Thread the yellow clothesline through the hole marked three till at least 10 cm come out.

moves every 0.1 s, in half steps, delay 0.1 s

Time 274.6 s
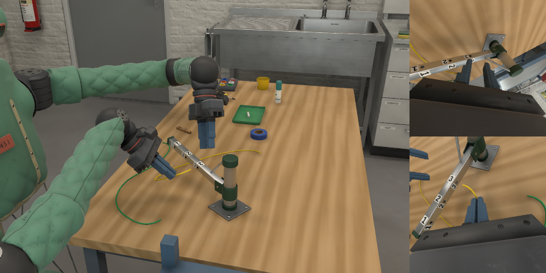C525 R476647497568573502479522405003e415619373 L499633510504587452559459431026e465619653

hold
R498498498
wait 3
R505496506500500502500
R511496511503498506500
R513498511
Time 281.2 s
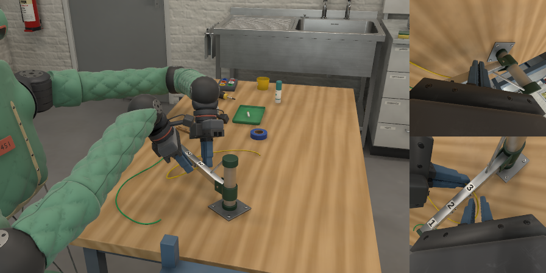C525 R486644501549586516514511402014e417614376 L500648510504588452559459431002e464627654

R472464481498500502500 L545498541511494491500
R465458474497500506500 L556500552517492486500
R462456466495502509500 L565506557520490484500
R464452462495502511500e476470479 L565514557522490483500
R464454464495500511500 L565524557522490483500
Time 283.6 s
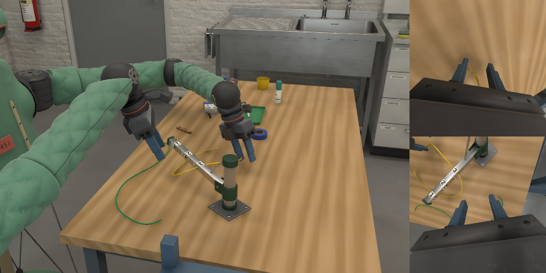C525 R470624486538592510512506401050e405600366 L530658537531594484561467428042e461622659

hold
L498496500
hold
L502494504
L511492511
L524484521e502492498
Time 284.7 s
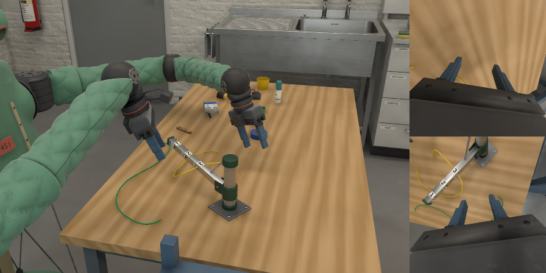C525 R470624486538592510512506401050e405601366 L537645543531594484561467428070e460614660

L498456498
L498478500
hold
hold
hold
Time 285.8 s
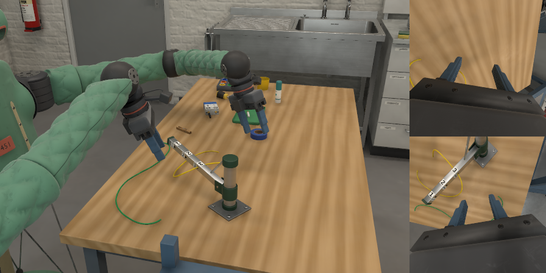C525 R470624486538592510512506401050e405601366 L537637543531594484561467428070e461612660

done
